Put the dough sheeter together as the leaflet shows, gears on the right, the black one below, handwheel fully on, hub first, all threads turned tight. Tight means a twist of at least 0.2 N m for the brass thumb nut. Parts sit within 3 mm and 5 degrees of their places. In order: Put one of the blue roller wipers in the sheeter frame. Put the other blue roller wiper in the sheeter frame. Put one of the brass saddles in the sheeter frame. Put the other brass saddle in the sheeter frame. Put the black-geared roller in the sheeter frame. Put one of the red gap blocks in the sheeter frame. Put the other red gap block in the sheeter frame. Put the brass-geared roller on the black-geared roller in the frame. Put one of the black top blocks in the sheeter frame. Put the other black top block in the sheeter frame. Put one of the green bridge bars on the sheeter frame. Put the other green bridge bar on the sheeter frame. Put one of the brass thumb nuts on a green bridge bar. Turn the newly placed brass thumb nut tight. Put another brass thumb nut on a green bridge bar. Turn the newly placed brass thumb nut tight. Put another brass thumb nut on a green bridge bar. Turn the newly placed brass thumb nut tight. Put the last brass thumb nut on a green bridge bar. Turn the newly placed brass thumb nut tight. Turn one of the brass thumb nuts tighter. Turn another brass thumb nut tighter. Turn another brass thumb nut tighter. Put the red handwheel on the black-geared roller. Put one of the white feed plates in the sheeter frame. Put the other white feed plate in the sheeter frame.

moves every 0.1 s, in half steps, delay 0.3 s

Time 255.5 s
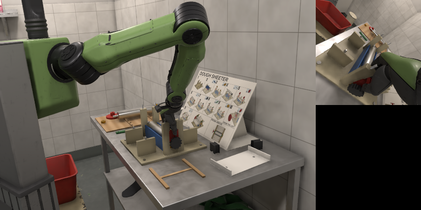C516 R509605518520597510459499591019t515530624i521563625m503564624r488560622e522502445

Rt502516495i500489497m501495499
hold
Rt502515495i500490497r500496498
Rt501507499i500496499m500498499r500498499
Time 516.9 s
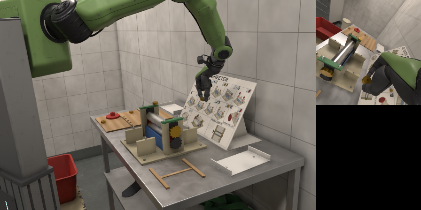C516 R537574523499600496460503591010t515530624i515565625m507545563r490543556e518473466

R435520491504470501500
R445520489502474502500
R457516489502480502500
R469510490502486502500
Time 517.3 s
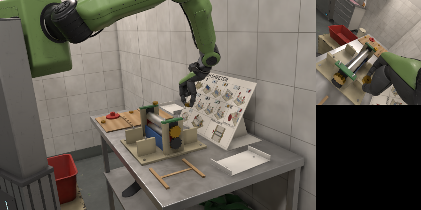C516 R524579522500600498440501580010t515531624i515566625m507545563r490543556e518473468

R482504492t500513496i503485496
R493500495500498500500
hold
hold
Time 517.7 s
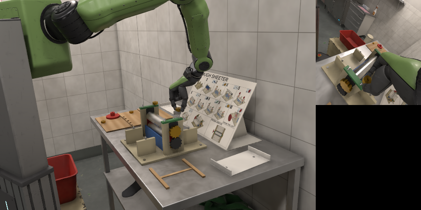C516 R516582521499600500430499571010t515531624i515566625m507545563r490543556e519474470

hold
R499498496
R501498496
hold
hold
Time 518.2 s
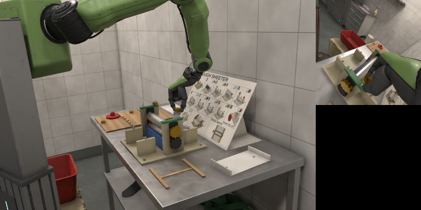C516 R516582521499600500429499571010t515531624i516566626m507545563r490543556e519474470

R497500497
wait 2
R499500496503500497500
R501500496507500496500
hold
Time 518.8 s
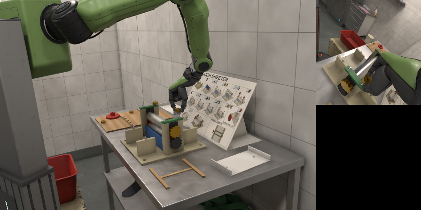C516 R516582521499600500430500571010t515531624i516566626m507545563r490543556e519474470

hold
hold
hold
R498496498
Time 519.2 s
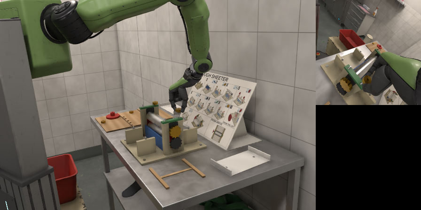C516 R517583521500600503430498571010t515531624i516566626m507545563r490543556e519475468

R498494498502502500500
Rt501513497i501485496
hold
hold
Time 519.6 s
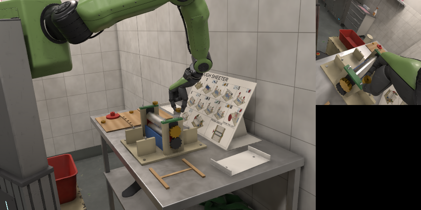C516 R516582521500600503430498571010t515531624i516566626m507545563r490543556e518475467

hold
Rt501512497i502488497
R497506497t501511497i502489497e500508502
R497518497t501510497i502490497e500518502
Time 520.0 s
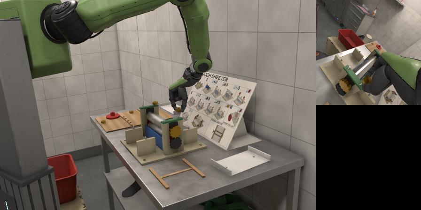C516 R516582521500600504430498571010t515530624i515565626m507545563r490543556e518475467

R499524496t500509497e500524502
R499516496e500518502
Rt500512497i501487497
Rt501514496i502486496
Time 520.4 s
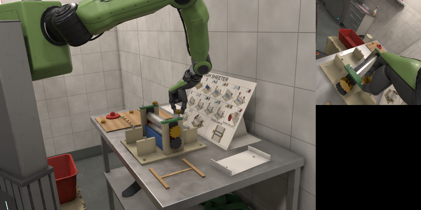C516 R516585521501600504430498572010t516530624i515566626m507545563r490543556e518477467

hold
Rt500514496i502485496
hold
R500500498
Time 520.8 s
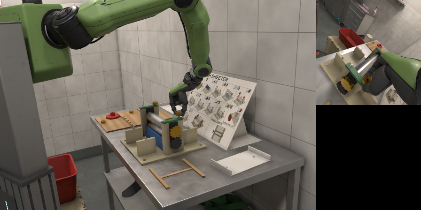C516 R516586521501600504430498572010t516530624i515565626m507545563r490543556e518479467

R500506498
R499508496
R497502497t500513496i502487496
hold
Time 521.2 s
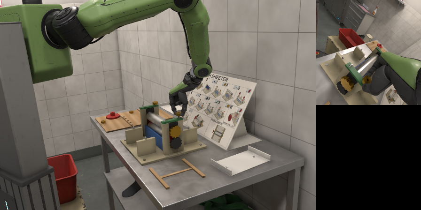C516 R516587521501600504430498572010t516530624i515565626m507545563r490543556e518480467

Rt499512497
hold
Rt500514496i503485496
R499500496t500509498i502491498
R501500494t500502499i500498499
R503500493500500502500t500499500i499501500
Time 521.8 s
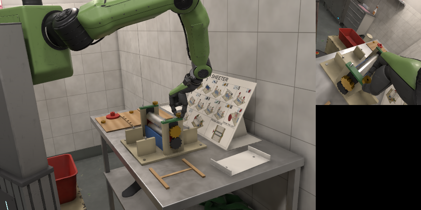C516 R516588521501600503430498572010t515530624i515565626m507545563r490543556e518480467

R504500491t500497500i500502500
R506500491t500496500i500502500
R506500489t500494500i500503499m500500501r500500501
R506500489500500502500t500486500i501511499m500499505r500499505
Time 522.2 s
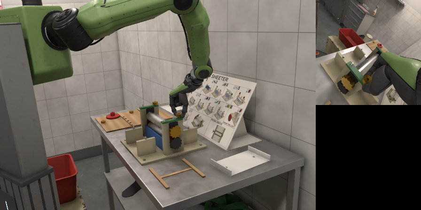C516 R517588521500600504430497572013t516530624i514569626m507545563r490543556e519481467

R504500491t500479500i501519498m500500506
R504500491t499482500i501520498m500500506r500499505
R504500491i500509500m500500506r500499505
R502500491500500502500i500500501r500499505
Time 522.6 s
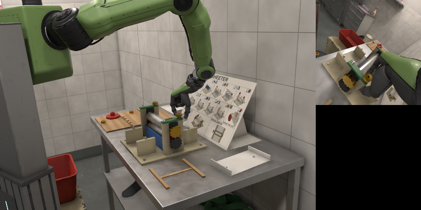C516 R518588519498600504430496572033t515515624i515582625m507544567r490542560e519482466

R500498492t500498500i499496501m500499503
R502498491r500499502
Rm500500501
Ri500499500
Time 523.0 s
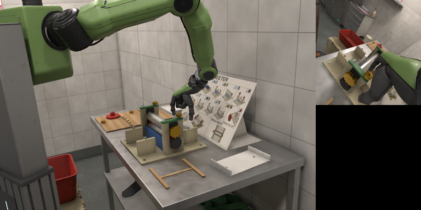C516 R519588518498600504430495572048t515505624i515591625m507544573r490541565e519482465

hold
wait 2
R502498491502498500500
R508498488502498502500
R515498493502502498500
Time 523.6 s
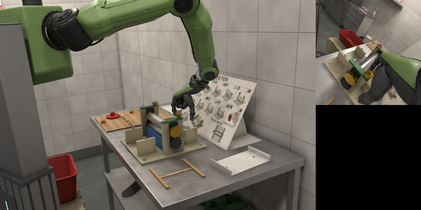C516 R520588518497600504430495571048t515504624i515589625m507544574r490540566e519483465

R520498500501504494500
R525498495i500496501
R525498484i501495501
R517502474503500503500i501493501
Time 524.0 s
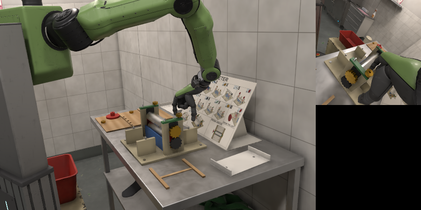C516 R522588517498600505430495571050t515504624i515593625m507544574r490540566e519483464

R507504466504498507500i501491501
R493504465502496512500i503490501
R477502470501494512500i504492501
R466504483500494510500i505496501
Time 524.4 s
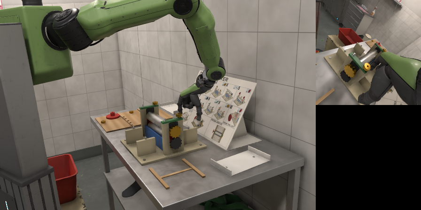C516 R527588515498600506431494572050t515504624i512594624m507544574r490540566e519485462

R465500497i503501500
R472498512498498500500i501504500
R478498521497498497500i500508500
R491496526498500492500i498511500
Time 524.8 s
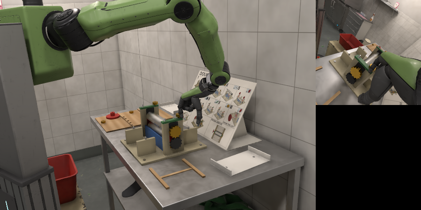C516 R523589510491599507430488571044t515504624i516581626m507544574r490540566e519487460

R502494528499502488500i498511499
R517494523499504488500i498510499
R525494511498506490500i497504499
R526498497i497500500
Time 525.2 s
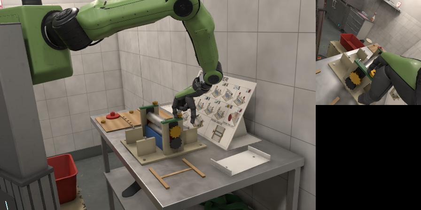C516 R520589513493600506429491570045t515504624i519584626m507544574r490540566e519485462

R525500482502502498500i497498500
R515500472503500503500i498496500
R505500468504498507500i500493501
R491502469502496510500i502491501
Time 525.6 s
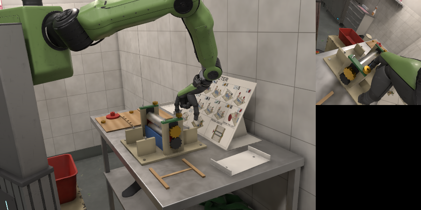C516 R525588517500600505431496572051t515504624i515595625m507544574r490540566e519483465

R477504470502496512500i503492501
R462504477501494512500i504493501
R457502491i504500501
R464498512498494500500i503504500
